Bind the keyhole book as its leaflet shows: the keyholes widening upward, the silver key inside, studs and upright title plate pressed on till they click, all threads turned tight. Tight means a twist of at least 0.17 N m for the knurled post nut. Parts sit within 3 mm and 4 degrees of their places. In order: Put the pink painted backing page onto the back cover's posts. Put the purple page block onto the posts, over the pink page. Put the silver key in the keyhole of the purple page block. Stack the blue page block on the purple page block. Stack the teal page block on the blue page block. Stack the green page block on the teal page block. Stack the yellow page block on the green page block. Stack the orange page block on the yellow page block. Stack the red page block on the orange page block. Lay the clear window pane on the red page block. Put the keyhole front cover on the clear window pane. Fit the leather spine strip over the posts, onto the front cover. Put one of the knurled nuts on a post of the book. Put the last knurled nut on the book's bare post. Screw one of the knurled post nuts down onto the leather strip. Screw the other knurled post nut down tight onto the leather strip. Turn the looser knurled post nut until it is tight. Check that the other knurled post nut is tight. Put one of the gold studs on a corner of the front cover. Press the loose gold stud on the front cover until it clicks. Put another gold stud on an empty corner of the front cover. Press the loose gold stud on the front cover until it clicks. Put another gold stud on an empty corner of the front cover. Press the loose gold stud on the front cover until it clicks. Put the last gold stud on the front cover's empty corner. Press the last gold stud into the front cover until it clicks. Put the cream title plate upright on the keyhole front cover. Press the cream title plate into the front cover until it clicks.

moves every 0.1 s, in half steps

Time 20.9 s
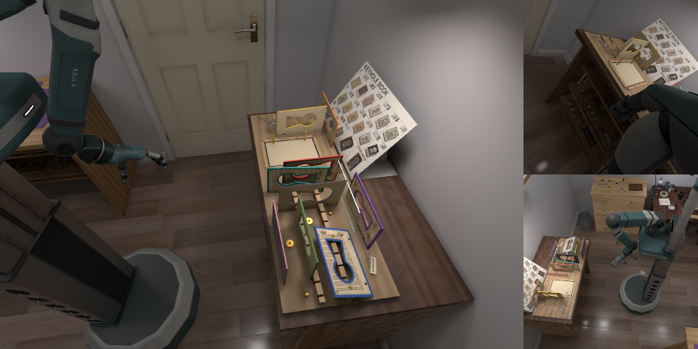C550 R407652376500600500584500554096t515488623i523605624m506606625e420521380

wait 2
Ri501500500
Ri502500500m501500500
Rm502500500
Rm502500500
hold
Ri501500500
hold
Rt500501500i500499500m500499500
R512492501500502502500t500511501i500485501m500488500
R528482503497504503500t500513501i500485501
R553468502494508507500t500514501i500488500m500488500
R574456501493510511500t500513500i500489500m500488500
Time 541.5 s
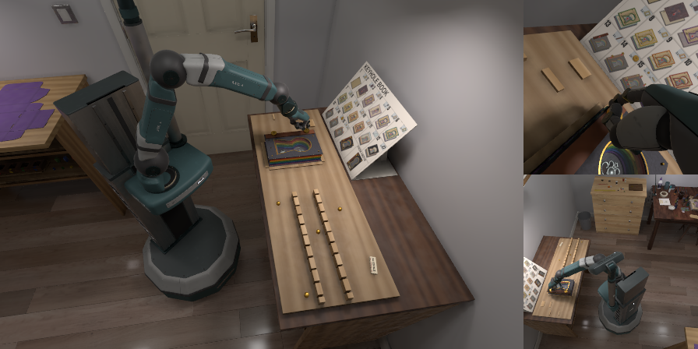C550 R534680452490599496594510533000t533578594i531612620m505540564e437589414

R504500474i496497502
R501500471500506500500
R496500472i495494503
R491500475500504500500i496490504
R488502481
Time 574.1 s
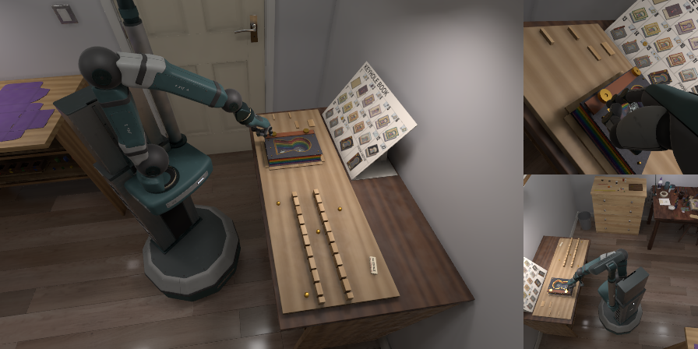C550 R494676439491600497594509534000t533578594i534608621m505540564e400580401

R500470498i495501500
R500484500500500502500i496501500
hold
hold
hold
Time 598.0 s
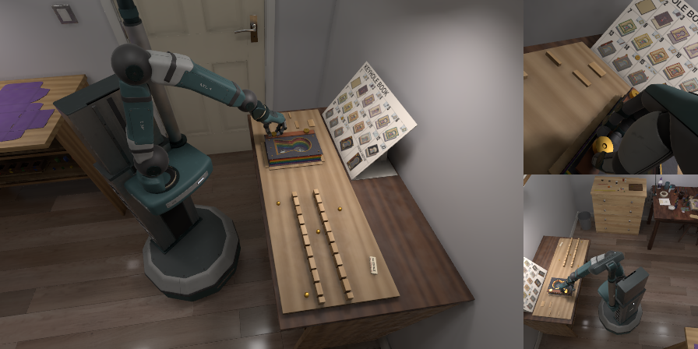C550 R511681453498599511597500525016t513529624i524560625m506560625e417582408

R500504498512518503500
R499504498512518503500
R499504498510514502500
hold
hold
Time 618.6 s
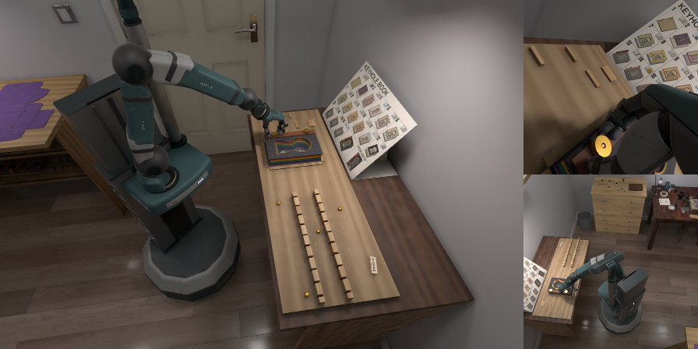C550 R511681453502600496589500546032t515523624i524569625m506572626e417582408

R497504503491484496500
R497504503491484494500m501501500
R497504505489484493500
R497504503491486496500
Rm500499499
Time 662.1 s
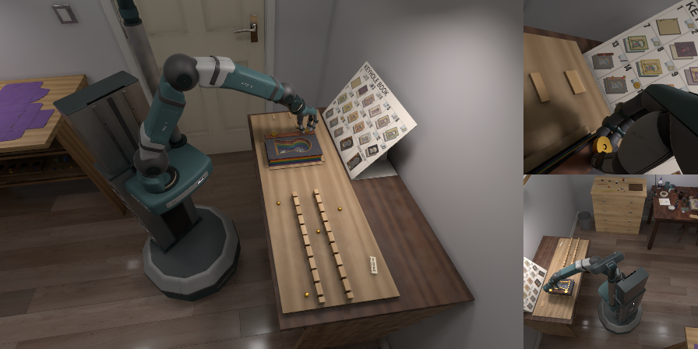C550 R546681458507599489586500551016t513529624i524559626m506560625e443593417

R502502499509516504500
R503502497511516505500
R503502497511518505500t507523493
R503502497511518505500
R503502497511518505500
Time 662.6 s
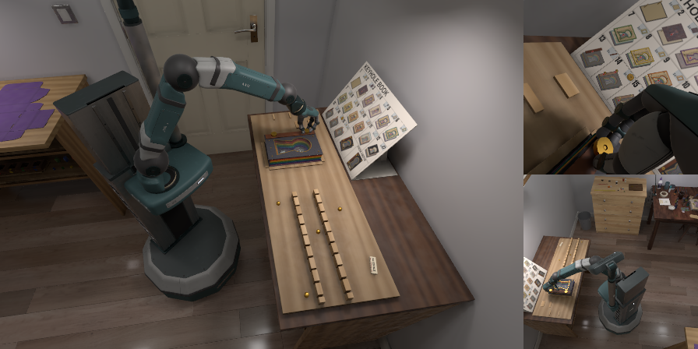C550 R546681458501600497592500538015t511529624i524559625m506560625e444593417

R501502496512518503500
R501502496512518503500t509523493
R501502496512518503500
R501502496512518503500
R501502496512518503500
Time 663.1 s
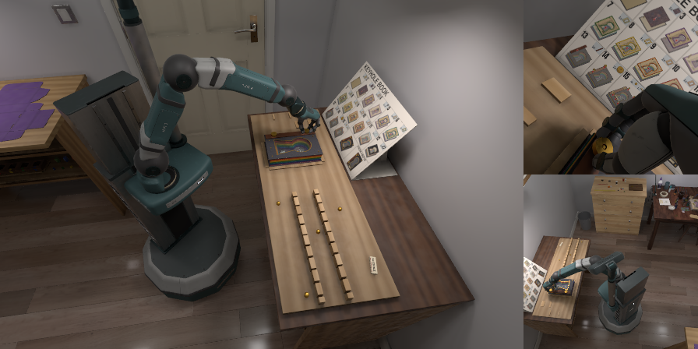C550 R546681457499600508597499524015t512529624i524559626m506559625e444593416

R500502498512518503500
R499502498512518501500
R499502496514518501500t509524492
R499504498512516501500
R500504498508510502500
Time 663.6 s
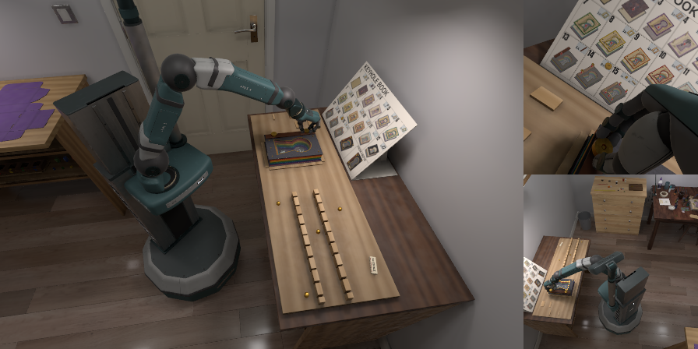C550 R546680457499598518600499509016t511529624i524558625m506559625e443592415

hold
Rt511524492
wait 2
Rt506512497i499494498m500495498
Rt499500500i500499500m500499500
Rt500498500i500502500m500502500
Rt501496500i500504500m500504500
Rt502493500i500512500m500509501
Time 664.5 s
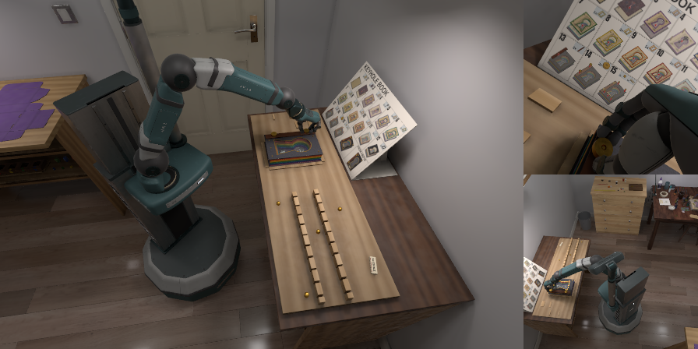C550 R546680457499598520600499508021t510526624i524562626m506562624e443592415

Rt504493500m500511501
Rt505495500i500506500m500510501
Rt505498500m500509501
Rt502502500
Rt500503500m500506502
Rt499503500
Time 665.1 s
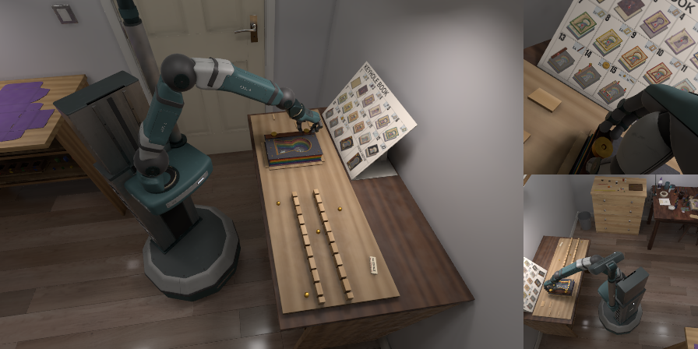C550 R546680457499598520600499508034t516522624i524570626m506572624e443592415

Rm500504502
Rm500503502
R500504502498498501500
R500504502494492501500m501502502
R499504504490486500500
R499504504488484499500
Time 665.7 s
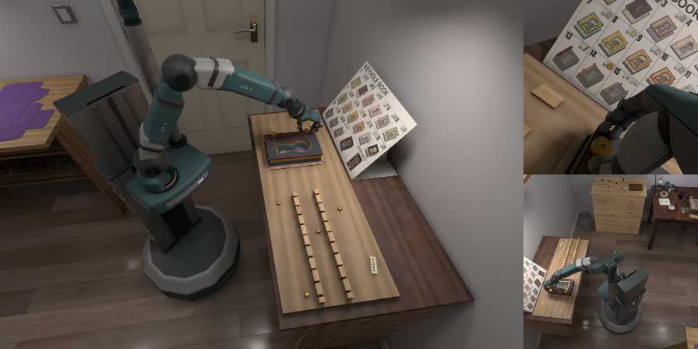C550 R546680457499599514599499515033t515523624i524570626m507571625e443592415

R499504504488484499500m500502502
R499504506488484497500
R499504506488482497500
R499504506488482499500m500502501
R499504506488484499500
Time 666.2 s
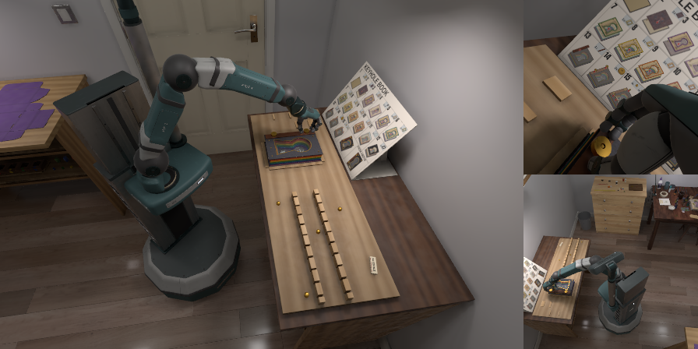C550 R546680457500600503595499530032t515523624i524570626m506570626e444593416

R499504506488484497500
R499504506489484495500
R499502506489484495500
R499502504489484495500t500501500
R499502504489484495500m500501500
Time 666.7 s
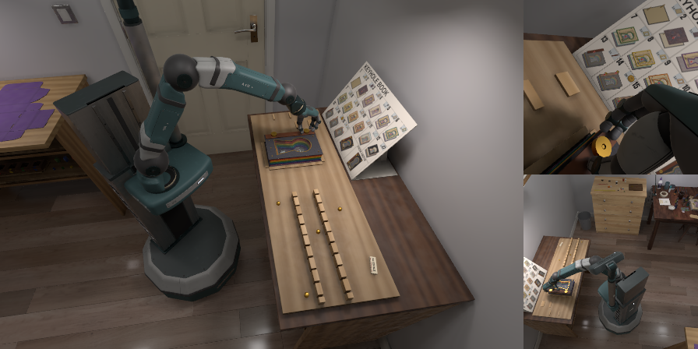C550 R546681457504600493590499544033t516523624i524570626m506572626e444593417

R497504503489484495500
R497504503489484495500m500499499
R500502500493488496500m500498499
R500502498497494497500t498500500
hold
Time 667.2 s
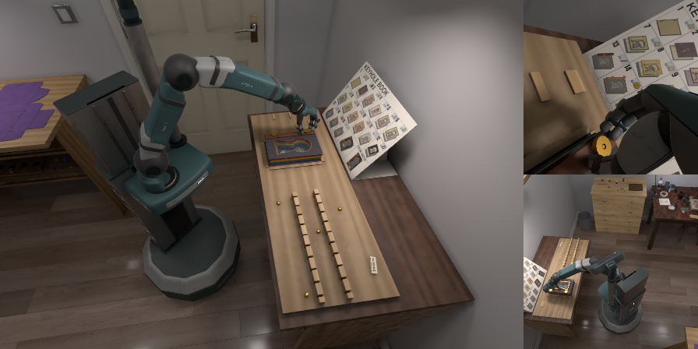C550 R546681458508599487585500553031t516525624i524570626m506570625e443593417

R500502500t498499501
Rt500504501i500494500m500495500
Rt500504500
R500504500t500506500i500494500m500495500
Rt500507500i500493500m500494500
Ri500494500m500495500
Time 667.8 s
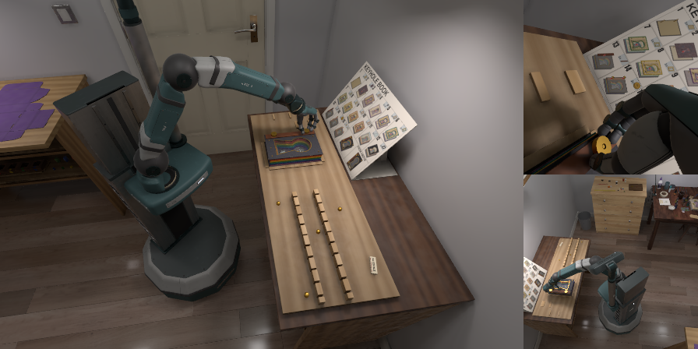C550 R545680458508599487585500553021t514527625i524562626m506564626e443593417

Rt501503499i500493499m500494499
Rt501508498i499496499m500498499
Rt502517495i498494497m500495497
R500504500t503524492i497491496m499492496
Rt503524492i498490496m499491496
R502504500502504500500
R502502500508510502500
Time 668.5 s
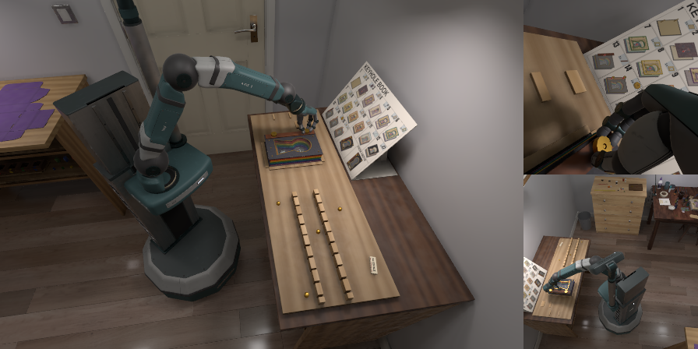C550 R545681458508599488585500552015t514530624i524559625m506561625e443593417

R504502499509516504500
R504502499511516505500
R504502499511516505500
R502502499511518505500
R502502499511518505500
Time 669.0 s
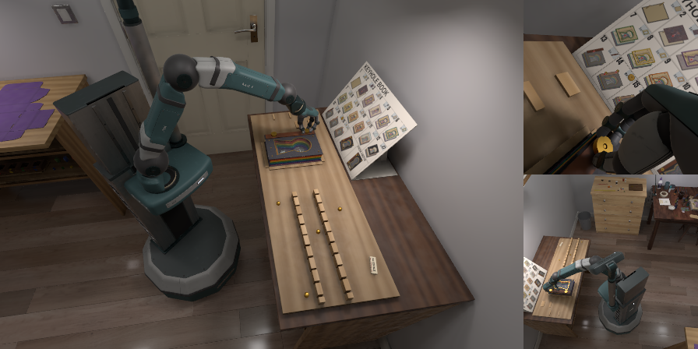C550 R545681458502600496592500540015t512530624i525559625m506561625e444593417

R503502497512518503500t507523492
R503502497512518503500
R505502497512518503500
R505502497512518503500
R503502497512518503500t509522493i497490497m500491496
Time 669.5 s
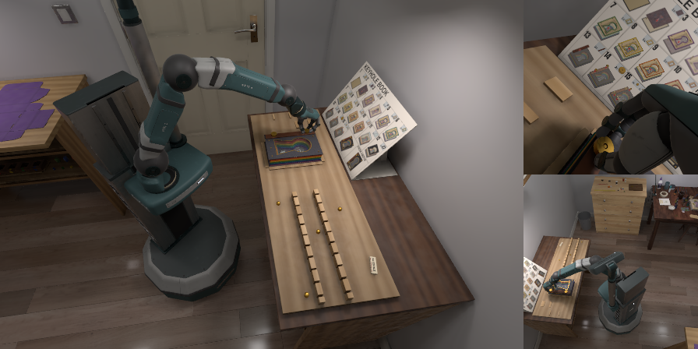C550 R545681458498600506597500525014t510531624i525559625m506561625e444593416

R503502497512518501500
R503502495512518501500t511522492i497490496
R503502495514518501500
R503502495514518501500t512523493
R501502496510514502500
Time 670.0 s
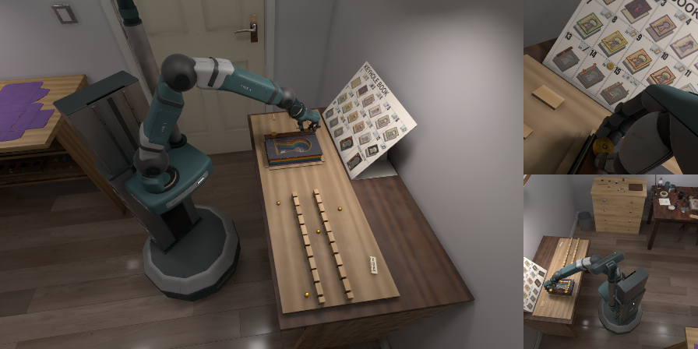C550 R546681457499598518599499511015t509530624i524559625m506561624e443592415

R500504498506508501500t513523493
hold
Rt514523492i497489496
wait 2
Rt508512497i499494498m500496499
Rt499500500i501500500m500499500
Rt500498500i500502500m500502500
Rt501496500i500504500m500504500
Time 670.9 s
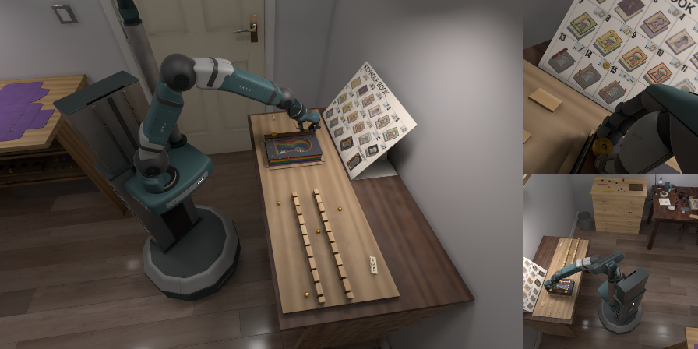C550 R546680457499598520600499508017t508529624i524561626m506562624e442592415

Rt503493500i500510500m500509500
Rt506492501m500510501
Rt507493501i500505500m500510502
Rt506496501m500508502
Rt505498500m500507502
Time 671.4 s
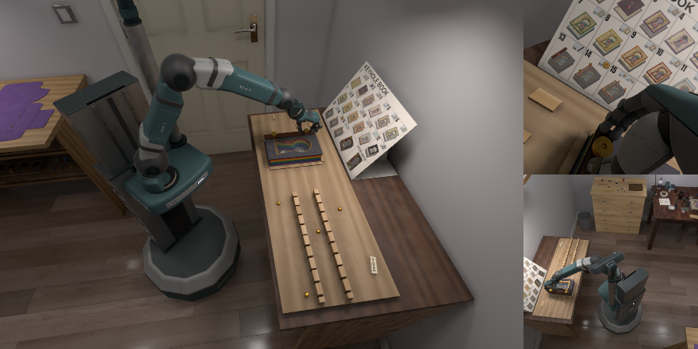C550 R546680457499598520600499507034t515521625i524570626m506570624e442592415

R502504500t501501500m500507502
R502504499t499503500
Rt498503500
R500504500
R500504502498498501500
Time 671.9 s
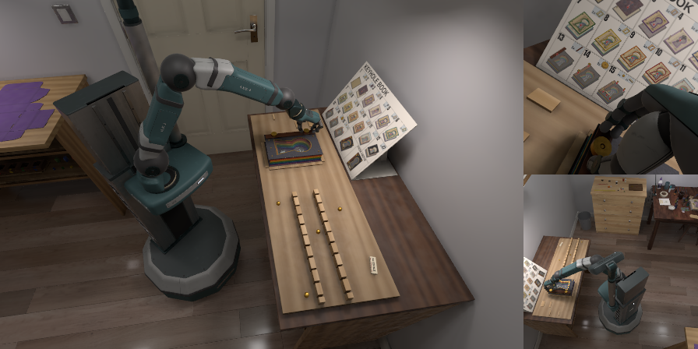C550 R546680457500598520600499507033t516524625i524570626m506574625e443592415

R499504504494490501500m500503502
R501504506490484500500
R499504506488484499500m501502502
R499504506488484499500
R499504506488482499500
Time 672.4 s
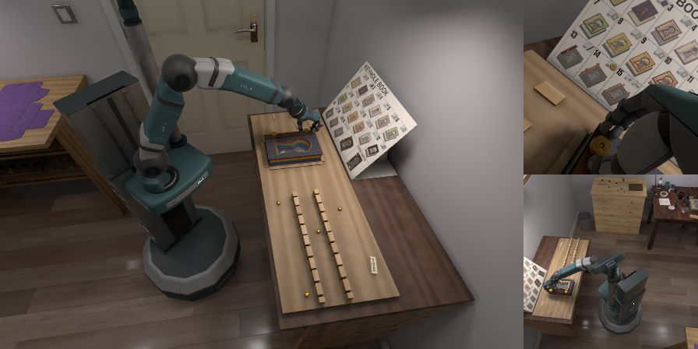C550 R546680457499599511598499519033t516524625i524570626m506573626e443593416

R498504508488482499500m501501501
R499504506488484497500m500501501
R499504506490484498500
R499504506488484497500
R499504506488484497500
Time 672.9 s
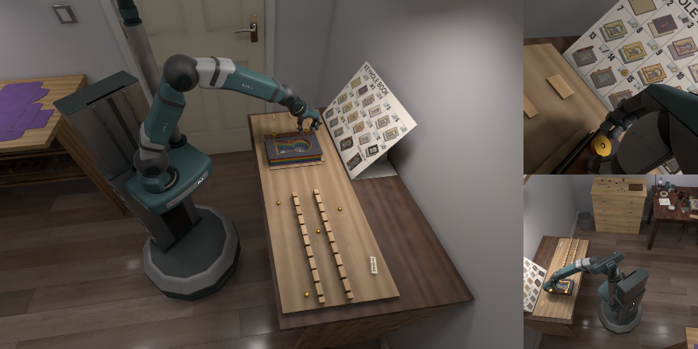C550 R546681457501600500594499534032t516524625i524570626m506572626e444593416

R499502506488484497500t499500500m500501500
R497504503489484495500
R497504503489484493500
R498504501489484493500m500497500
R500504500489484495500m500497499
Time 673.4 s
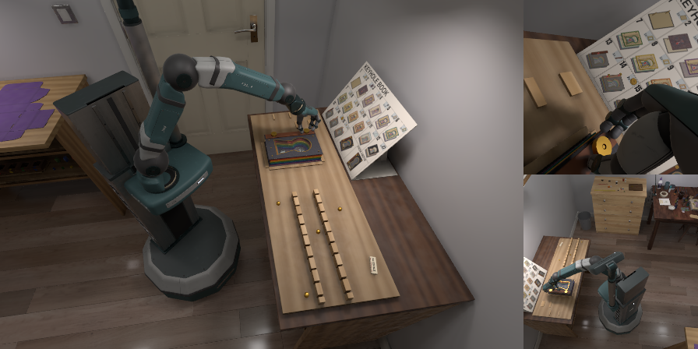C550 R546680458506599491588499548032t516525624i524570626m506573626e444593417

R500504500491488496500t498498500m500497499
R500504500497494497500
Rt497498500
hold
Rt499504500i500494500m500495500
Rt500504500
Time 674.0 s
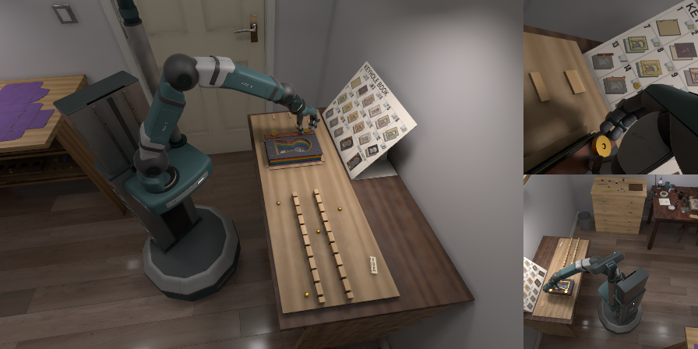C550 R546681458508599488585500553029t515524624i524569626m506569625e443593417

R500502500t500504500i500494500m500495500
Rt500505500i500494500m500495500
Ri500494500m500495500
R500504500t501505500i500493499m500495500
R500504500500500500500t501500500m500499500
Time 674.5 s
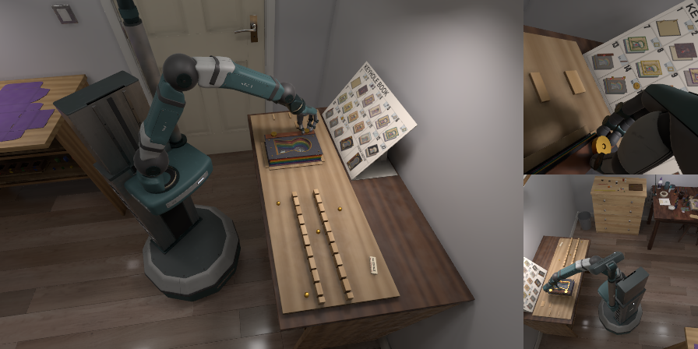C550 R546680458508599488585500553019t514527625i525561626m506562626e443593417

R500504500t502512497i498494498m500496498
Rt503522493i497490496m499491495
Rt504529489i497486495m499488494
hold
Ri497485495m500488495
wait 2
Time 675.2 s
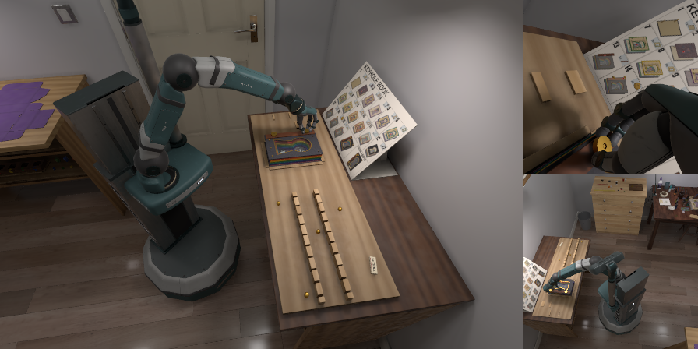C550 R545681458508599488585500553015t514530624i525559626m506560625e443593417

hold
R502502499503506503500
R502502499509514504500
R503502497511516505500
R503502497511516505500
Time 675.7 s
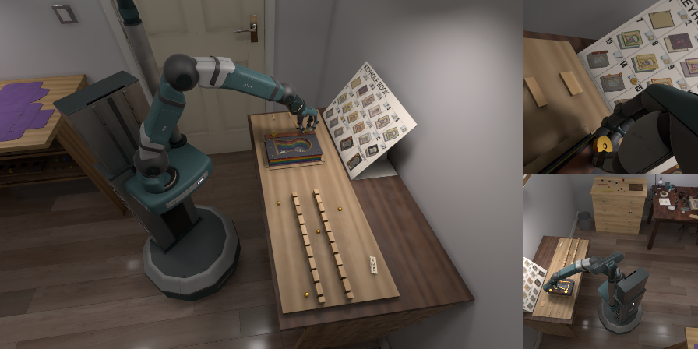C550 R545681458504600493589499545014t512530624i525558626m506560625e444593417

R503502497511516505500
R503502497511518505500
R503502497511518505500
R503502497511518505500t508527490m499487494
R503502495512518503500
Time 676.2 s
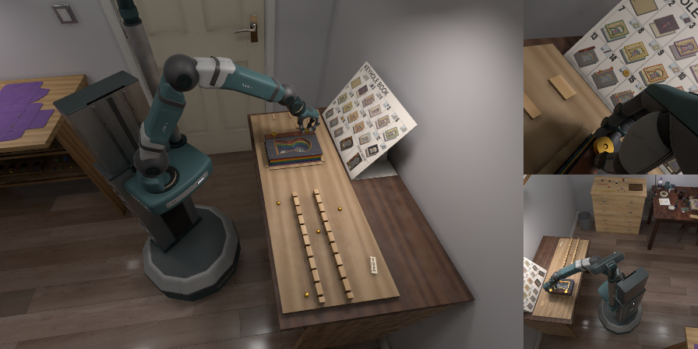C550 R545681458500600502595500531014t510530624i525557626m506561625e444593417

R504502493512518503500
R504502493512518503500t511527490
R503502495512518503500
R501502494512518503500
R501502494512518503500
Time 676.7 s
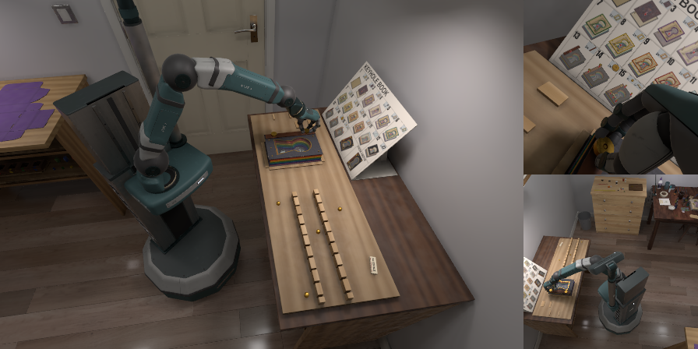C550 R546681458498599513599499517013t509531623i525557626m506561624e443593416

R502502492514518501500
R502502492514518501500t514527490i496487494
hold
R501504494503506503500
Rt516527490i495486494
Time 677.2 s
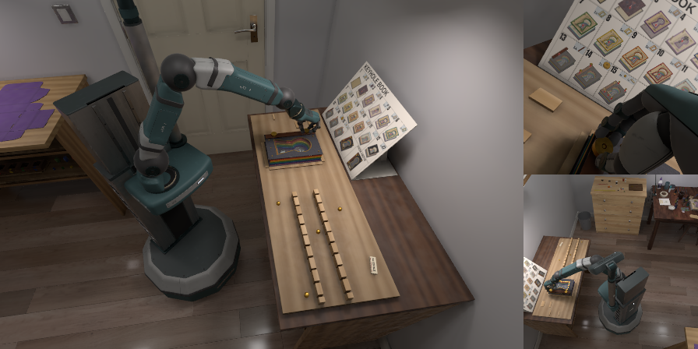C550 R546681457499598520600499508014t509531624i525558626m506560624e443592415

R500504498
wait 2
Rt509514496i499492497m500494498
Rt500501500i501500500m500499500
R500504500t500498500i500502500m500502500
Rt501496500i499504500m500504500
Rt503492500i500511500m500510501
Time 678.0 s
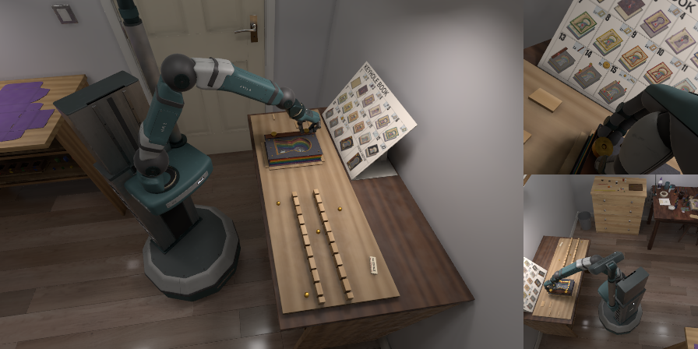C550 R546681457499598520600500507020t509527623i523563626m506562624e443592415

Rt506492500i500510499m500511501
Rt507494501i501506500m500511502
R500502498t505498501i500501500m500510502
Rt501502500m500508502
Ri500499500m500507502
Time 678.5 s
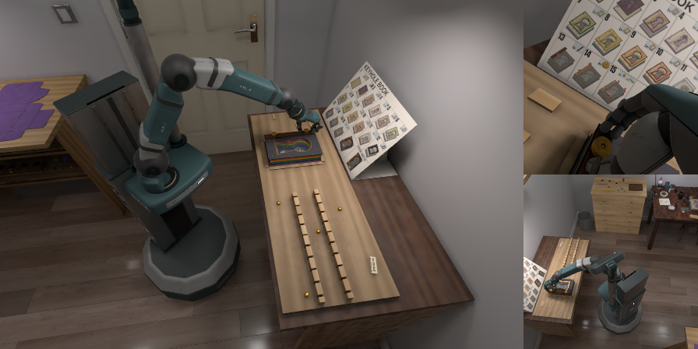C550 R546680457499598520600500507035t515522624i523570626m506573624e443592415

R500504500t499503500
Rm501504502
hold
R500504502498496500500m501503502
R499504504492490498500m500502502
R501504506490486500500
R501504506488484499500
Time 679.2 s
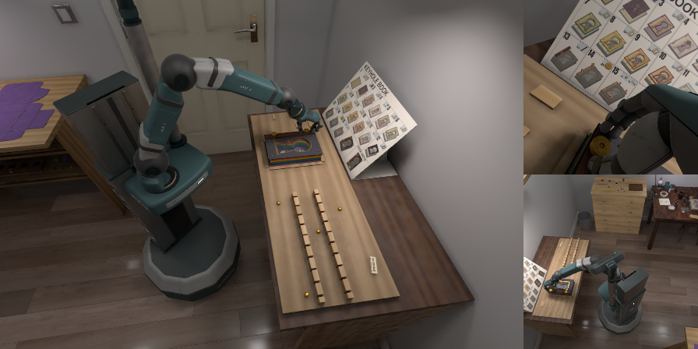C550 R546680457499599515599499513033t515524624i524570626m506573626e443592415

R499504506488484499500m500502501
R498504508488484499500
R498504508488482499500
R499504506488482497500
R499504504488484497500m501502501
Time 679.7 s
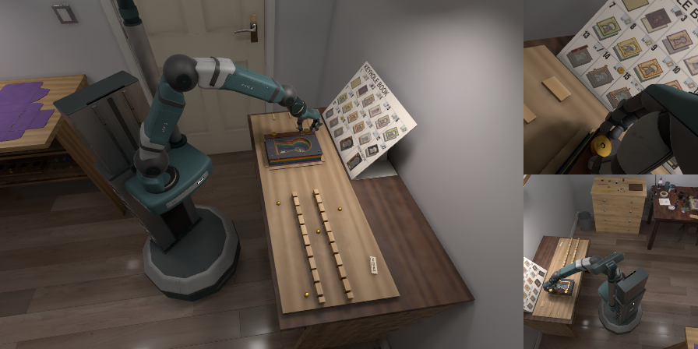C550 R546681457500600504596499528032t515524624i524570626m506572626e444593416

R499502506490484498500m501501501
R499502506488484497500
R499502504489484495500
R499502504493488496500
R498502501496494499500
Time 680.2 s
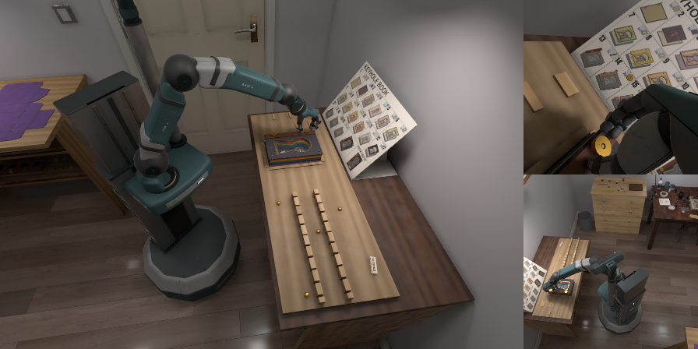C550 R546681458503600495591499541033t515524624i524570626m507573626e444593417

Rm499499499
R500502500m499498499
Rt500504500i500494500m500493499
hold
Rt500505500i500494500m500495500
